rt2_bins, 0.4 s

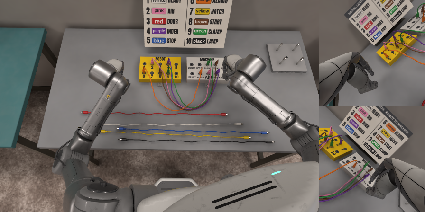R 651 -182 155, -3 -4 -100, 99 15 -4, 9, tips 16 33 135, 17 69 135, 7 47 80, -11 43 72. L 619 304 156, -3 7 -100, -99 15 4, 10, tips 16 -32 134, 17 -69 136, 7 -47 80, -11 -43 71. Base. Camera 107 113 1040, 40 1 -92, 2 -100 0

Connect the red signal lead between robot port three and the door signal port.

0 80 126 105 78 118 118 233 128 128 128 128 128 128 128 128 128 128 128 128 91 189 104 176 119 139 231 128 128 128 128 128 128 128 128 128 128 128 128 128 128 128
